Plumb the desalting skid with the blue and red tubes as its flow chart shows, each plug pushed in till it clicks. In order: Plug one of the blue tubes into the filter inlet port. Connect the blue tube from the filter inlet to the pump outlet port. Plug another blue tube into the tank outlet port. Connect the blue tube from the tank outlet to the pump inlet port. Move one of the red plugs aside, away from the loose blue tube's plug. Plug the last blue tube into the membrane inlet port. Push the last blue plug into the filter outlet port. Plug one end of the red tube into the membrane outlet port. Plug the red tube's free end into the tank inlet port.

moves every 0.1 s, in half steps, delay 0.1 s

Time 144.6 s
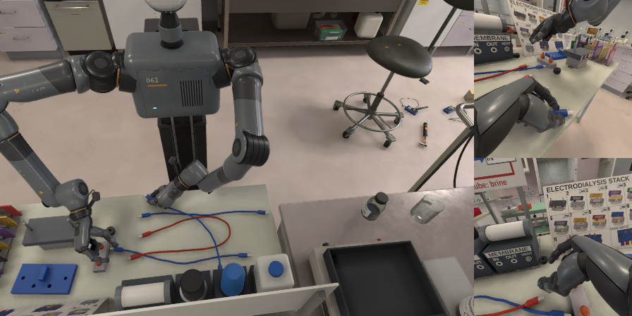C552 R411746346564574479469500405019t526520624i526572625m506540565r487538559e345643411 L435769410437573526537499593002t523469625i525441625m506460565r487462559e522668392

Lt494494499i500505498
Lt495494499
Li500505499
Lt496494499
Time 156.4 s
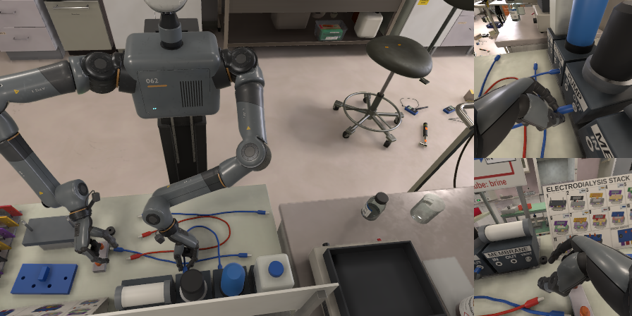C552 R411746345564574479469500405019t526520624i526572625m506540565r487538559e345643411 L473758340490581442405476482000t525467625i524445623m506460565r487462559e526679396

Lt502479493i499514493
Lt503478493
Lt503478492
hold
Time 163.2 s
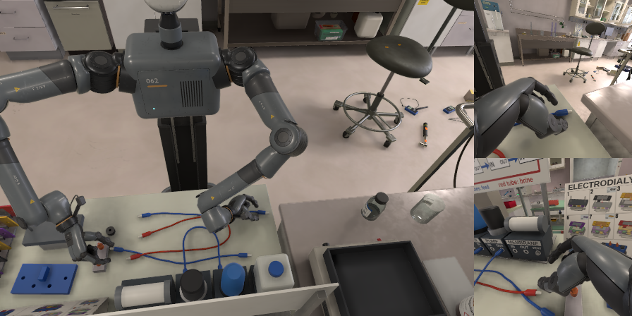C552 R410746345568574502504500400019t526520624i526572625m506540565r487538559e349639405 L534758390568573498497500400019t525479624i526428625m506460565r487462559e549662398

hold
L511504510e504494501
L520512517
L525526522500498500500
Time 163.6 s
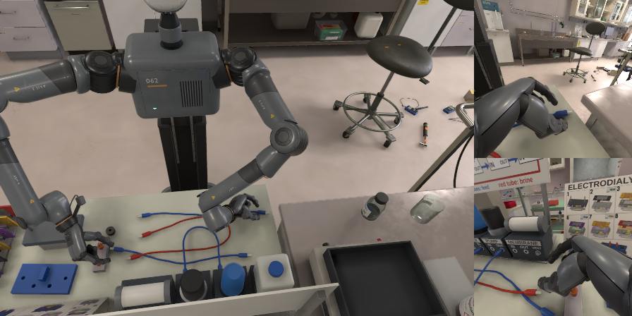C552 R410746345568574502504500400019t526520624i526572625m506540565r487538559e349639405 L535759392568573498497500400019t525479624i526428625m506460565r487462559e549662398

L525538524
L516540516
L507536509500500502500
L500526502
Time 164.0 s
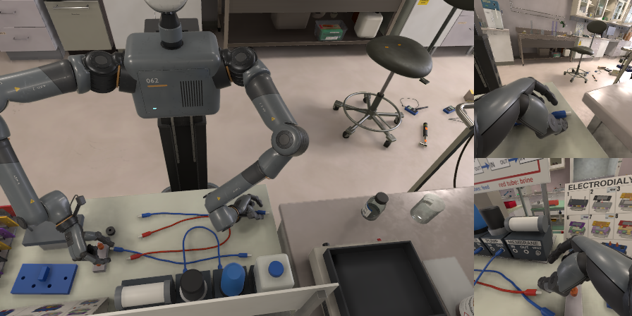C552 R410746345568574502504500400019t526520624i526572625m506540565r487538559e349639405 L540766395568573499498500400019t525479624i526428625m506460565r487462559e551666400

L500516500
L500508500t499501500
Lt496502500i500501500
Lt494503501
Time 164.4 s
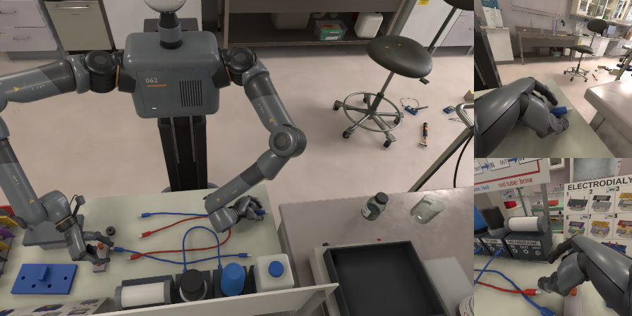C552 R409746345568574502504499400019t526520624i526572625m506540565r487538559e349639405 L539769395568574499498500400018t528479624i526428625m506460565r487462559e550668400

Lt492503501
Lt490503500i500501499
L502502500t488504500
L500498500t487504500
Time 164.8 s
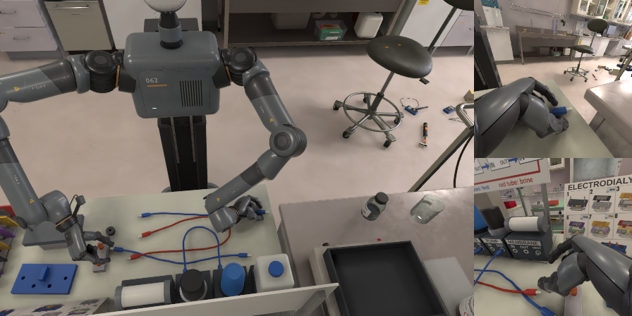C552 R410746345568574502504499400019t526520624i526572625m506540565r487538559e349639405 L540769396568573498498499400018t526479624i526429624m506460565r487462559e550668400

Lt488504500i500499501
L498502498t492503500
Lt496503500
L500504500t500502501
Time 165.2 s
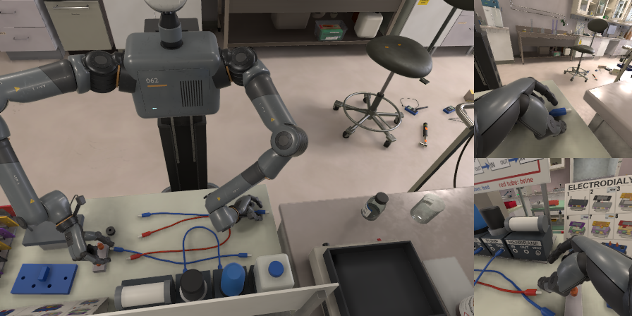C552 R410746345568574502504499400019t526520624i526572625m506540565r487538559e349639405 L540768396568574498498499400020t521480624i526428625m506460565r487462559e551667400

Lt504502501i499507500
Lt506493500i499507501
Lt504482500i499507501
Lt501481499i499509499
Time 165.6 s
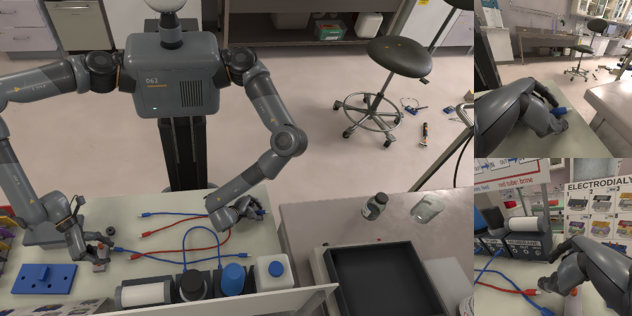C552 R410746345568574502504500400019t526520624i526572625m506540565r487538559e349639405 L540768396567574499498500400014t527477624i525434626m506460565r487462559e551668400

Lt499484499i499508499
Lt498494499i499511497
Lt497493498i499513496
Lt496491497
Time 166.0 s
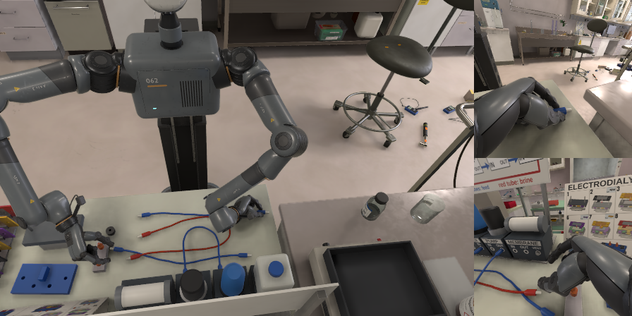C552 R410746345568574502504499400019t526520624i526572625m506540565r487538559e349639405 L540768396567574499498500400000t526465625i525439626m506460565r487462559e551668400

Lt496487495
Lt497485495
Lt498483494
Lt500480493
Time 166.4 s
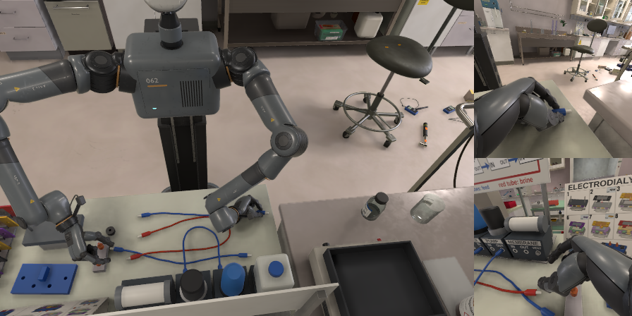C552 R410746345568574502504499400019t526520624i526572625m506540565r487538559e349639405 L540768395567574499498500400000t524465624i525440625m506460565r487462559e551667400

hold
hold
hold
L500492498
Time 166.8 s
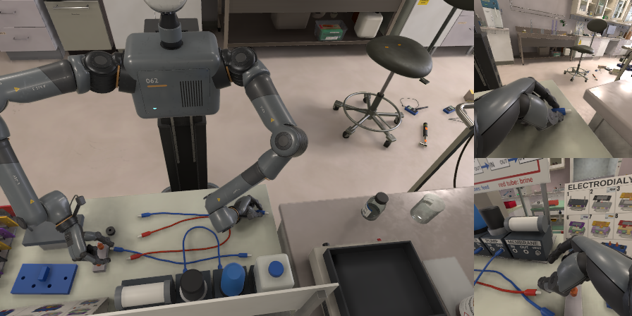C552 R410746345568574502504500400019t526520624i526572625m506540565r487538559e349639405 L540768395567574499498500400000t523463624i525438626m506460565r487462559e551667400

L503478492
L506456469500496500500
L508440443500494500500e501460490
L505448416500492500500e486472486
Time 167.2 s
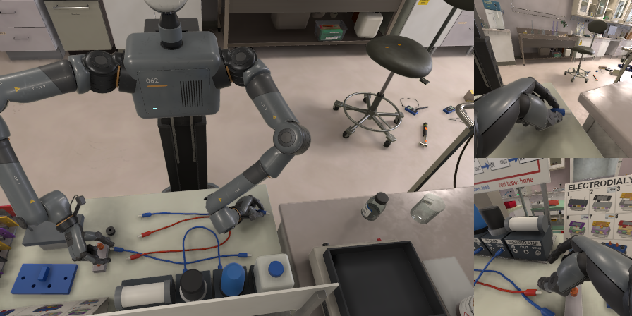C552 R410746345568574502504500400019t526520624i526572625m506540565r487538559e349639405 L540763393567574500499500400000t521462624i525438626m506460565r487462559e552664400

L503466404500492500500e468494482
L498484409500506500500e458506480
L497494421498522500500e458508482
L496500439494532501500
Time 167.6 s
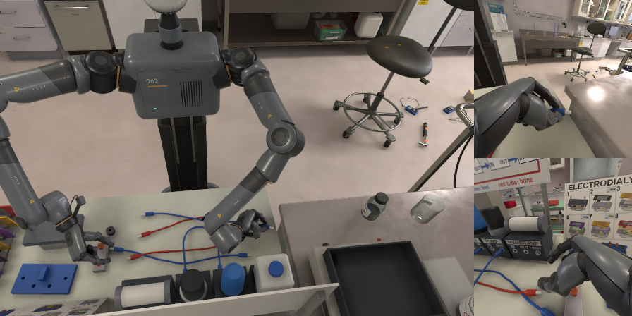C552 R410746345568574502504500400019t526520624i526572625m506540565r487538559e349639405 L541755371567574500499500400000t521462624i525438626m506460565r487462559e546661396

L496502453492536501500
L494504467492536503500
L495502475494536503500
L498502484494538503500
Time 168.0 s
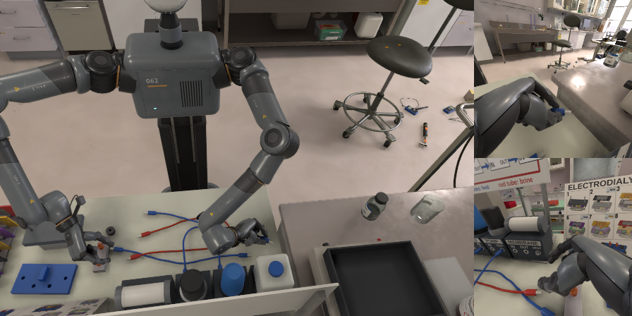C552 R410746345568574502504499400019t526520624i526572625m506540565r487538559e349639405 L539755361563575479474495404000t521462624i525438626m506460565r487462559e542661394

L497502490492536503500
L497502492491536505500
L499500492493536505500e514476502
L501502494495536505500e512474502
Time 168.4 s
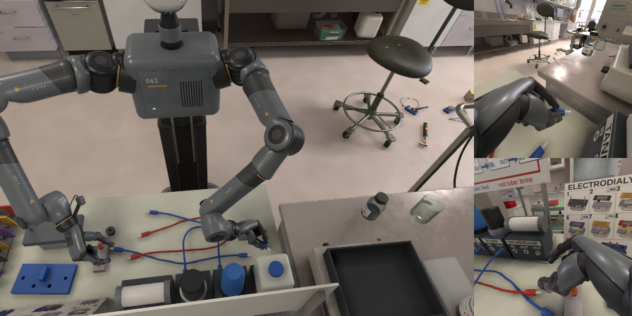C552 R410746345568574502504500400019t526520624i526572625m506540565r487538559e349639405 L539755357552575459449489415000t521462624i525438626m506460565r487462559e545657394

L499502494495536505500
L497502494495536505500
L497500494495536507500
L499500494495536507500
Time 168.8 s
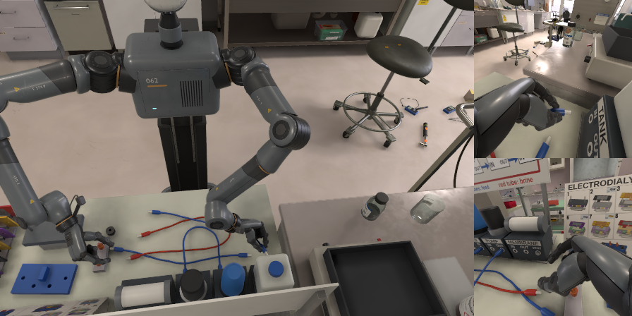C552 R410746345568574502504500400019t526520624i526572625m506540565r487538559e349639405 L537756355536575444428484433000t521462624i525438626m506460565r487462559e548652395

L497502494497536506500e528494514
L497502494497534506500e537504521
L497502494497534508500e543504526
L495502491497536508500e541508528
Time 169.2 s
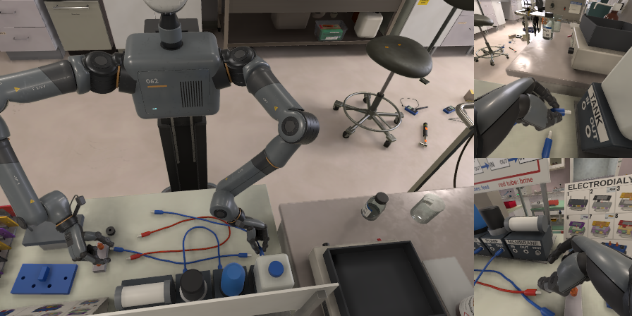C552 R410746345568574502504500400019t526520624i526572625m506540565r487538559e349639405 L536756354519575436415480451000t521462624i525438626m506460565r487462559e554651398

L491504491499536508500e540512530
L483506492499528506500e527516522
L479506493497518504500e511514510
L485502494498510502500
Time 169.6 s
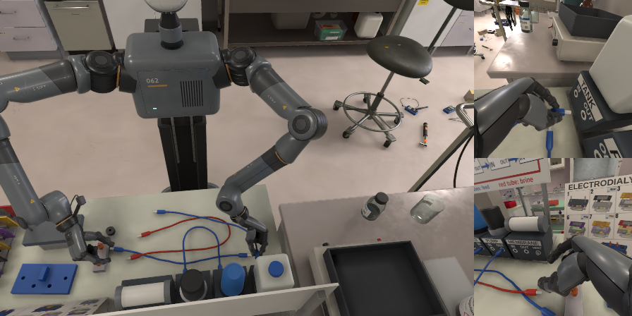C552 R410746345568574502504500400019t526520624i526572625m506540565r487538559e349639405 L533757352499575434407475473000t521462624i525438626m506460565r487462559e562653404

hold
L500500500
hold
hold
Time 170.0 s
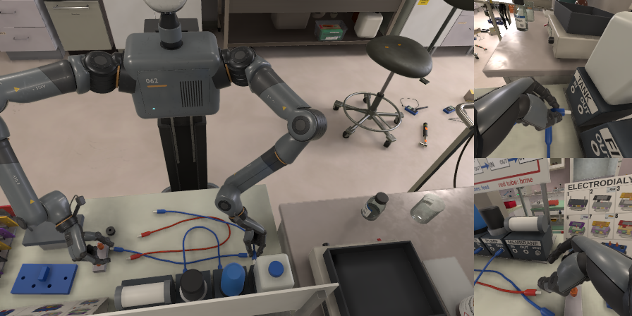C552 R410746345568574502504500400019t526520624i526572625m506540565r487538559e349639405 L531757351495574433406474478000t521462624i525438626m506460565r487462559e562654404

hold
L497496492504492501500
L496492483510482501500
L496490481510480501500
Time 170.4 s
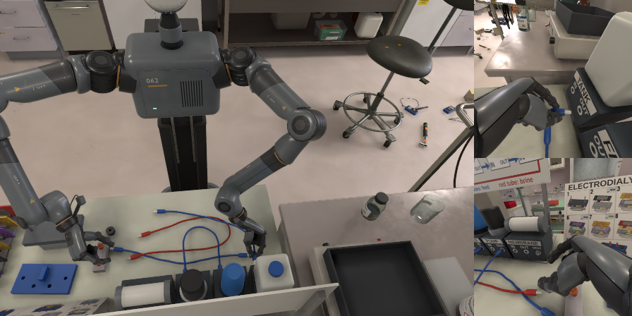C552 R410746345568574502504499400019t526520624i526572625m506540565r487538559e349639405 L531757350498576435407474473000t521462624i525438626m506460565r487462559e561653404

L496490481510482501500
L498494484506488501500
L500498486
L501500490
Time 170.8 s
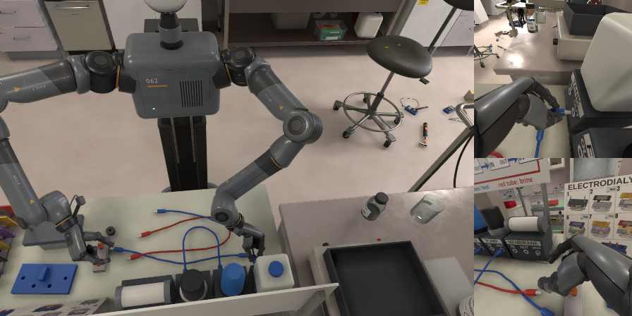C552 R410746345568574502504500400019t526520624i526572625m506540565r487538559e349639405 L530755346504579439411476462000t521462624i525438626m506460565r487462559e558653401

L501498490
hold
L500500498
hold
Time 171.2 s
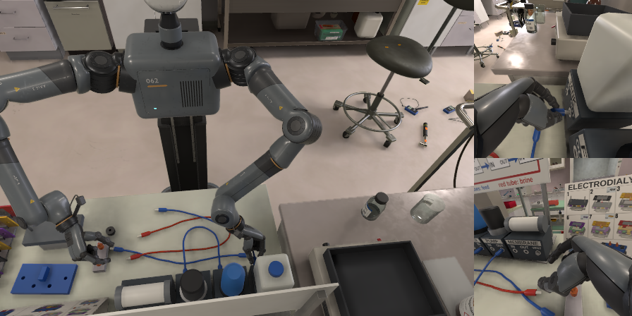C552 R410746345568574502504500400019t526520624i526572625m506540565r487538559e349639405 L531755345505579439411476462000t521462624i525438626m506460565r487462559e557653401

hold
L501500492
L502500486
L500498484
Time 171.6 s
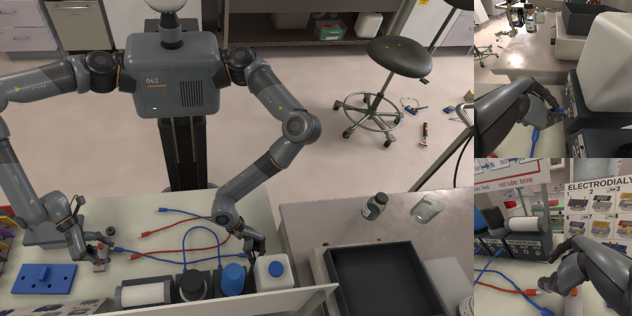C552 R410746345568574502504499400019t526520624i526572625m506540565r487538559e349639405 L531756344505579439411476462000t521462624i525437626m506460565r487462559e557653401

L500498482
L500500484
hold
hold
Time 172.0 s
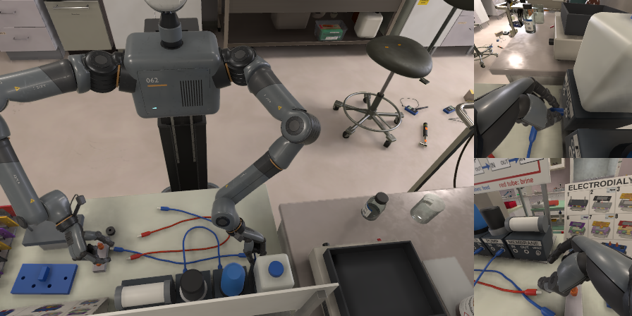C552 R410745345568574502504499400019t526520624i526572625m506540565r487538559e349639405 L531755342505579439411476462000t520460623i525437626m506460565r487462559e556653400

hold
L499498490
L498498486
L498498482
